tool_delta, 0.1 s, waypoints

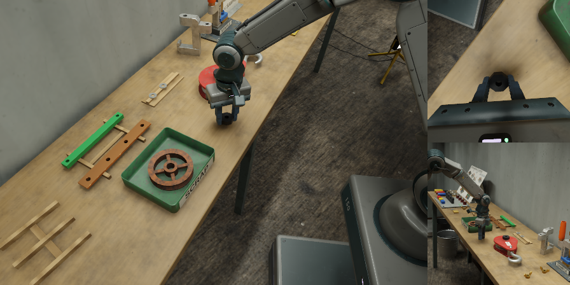R 43 611 596, 0 100 1, -95 1 -33, 36. Camera 639, 1 77 64, 100 -1 0

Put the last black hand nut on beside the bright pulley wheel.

R433459440501501395464
